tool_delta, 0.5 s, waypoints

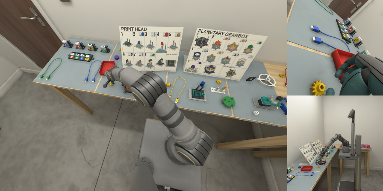R -234 638 454, -3 100 5, -63 -6 77, 15, tips 14 19 90, 14 58 91, 5 37 63. Base. Camera 686, 0 89 46, 100 0 0

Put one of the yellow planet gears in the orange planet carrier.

R502500539500501500499t501501500i500500500m500500501 B500500500
